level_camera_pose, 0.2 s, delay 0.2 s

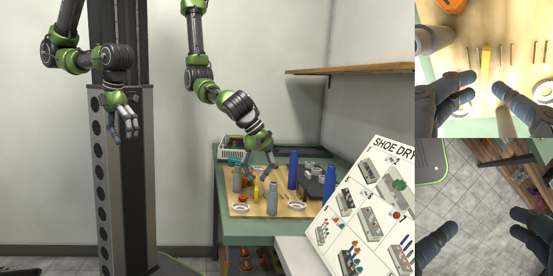R -248 179 857, 29 93 -23, 72 -37 -58, 60, tips 0 -39 145, 12 38 146, -12 38 146. L 163 308 885, 0 100 0, 98 0 -18, 18, tips 0 18 146, 12 -17 147, -12 -17 147. Base. Camera 396, 0 21 98, 100 -1 0
R438545464529593477572463442060t500500500i500500500m500500500 L541577471500600500598500482018t500500500i500500500m500500500 B500500500

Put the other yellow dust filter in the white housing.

L541584471500600500598500482018i500501500m500501500
